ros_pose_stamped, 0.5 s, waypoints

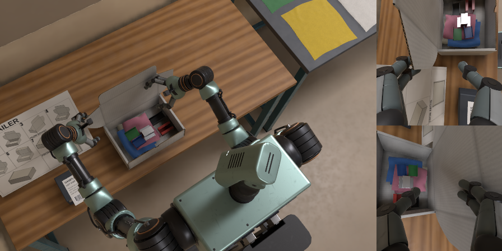R 578 -72 1029, 42 59 -69, 87 -3 50, 70, tips 0 -44 145, 12 43 147, -12 42 147. L 598 199 1015, 21 -50 -84, -97 3 -25, 71, tips 0 44 146, 12 -45 147, -12 -42 147. Base. Camera -25 294 2476, 27 -26 -93, -57 -82 6
right_pose: {position: {x: 0.5779, y: -0.0725, z: 1.0292}, orientation: {x: -0.601, y: -0.696, z: -0.392, w: 0.038}}
right_gripper: {position: 0.0696}
right_thumb: {thumb_x: 0.0000, thumb_y: -0.0441, thumb_z: 0.1453}
right_index: {index_x: 0.0115, index_y: 0.0429, index_z: 0.1466}
right_middle: {middle_x: -0.0115, middle_y: 0.0424, middle_z: 0.1467}
left_pose: {position: {x: 0.5985, y: 0.1994, z: 1.0151}, orientation: {x: 0.645, y: -0.710, z: 0.267, w: 0.097}}
left_gripper: {position: 0.0708}
left_thumb: {thumb_x: 0.0000, thumb_y: 0.0443, thumb_z: 0.1458}
left_index: {index_x: 0.0115, index_y: -0.0448, index_z: 0.1466}
left_middle: {middle_x: -0.0115, middle_y: -0.0424, middle_z: 0.1466}
base: {forward: 0.0000, left: 0.0000, turn_left: 0.000}

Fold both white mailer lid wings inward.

right_pose: {position: {x: 0.5780, y: -0.0726, z: 1.0292}, orientation: {x: -0.598, y: -0.698, z: -0.392, w: 0.040}}
right_gripper: {position: 0.0705}
right_thumb: {thumb_x: 0.0000, thumb_y: -0.0446, thumb_z: 0.1452}
right_index: {index_x: 0.0115, index_y: 0.0432, index_z: 0.1466}
right_middle: {middle_x: -0.0115, middle_y: 0.0432, middle_z: 0.1467}
left_pose: {position: {x: 0.5844, y: 0.1973, z: 1.0154}, orientation: {x: 0.639, y: -0.713, z: 0.273, w: 0.093}}
left_gripper: {position: 0.0703}
left_thumb: {thumb_x: 0.0000, thumb_y: 0.0446, thumb_z: 0.1459}
left_index: {index_x: 0.0115, index_y: -0.0407, index_z: 0.1466}
left_middle: {middle_x: -0.0115, middle_y: -0.0426, middle_z: 0.1467}
base: {forward: 0.0001, left: 0.0001, turn_left: 0.000}
